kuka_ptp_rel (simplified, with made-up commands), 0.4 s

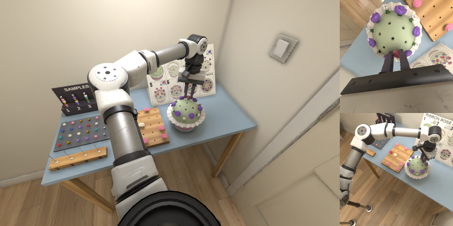R joints -31 105 93 82 70 97 143, 777 -95 940, -16 6 -99, 24 97 2, 17. Torso joints 584. Base. Camera 250 -1 1376, 69 -1 -72, -1 -100 0

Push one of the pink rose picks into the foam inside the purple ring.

PTP_REL {A1 -0.11, A2 -0.04, A3 0.00, A4 0.19, A5 0.03, A6 -0.07, A7 -0.07}
GRIP(14.9)
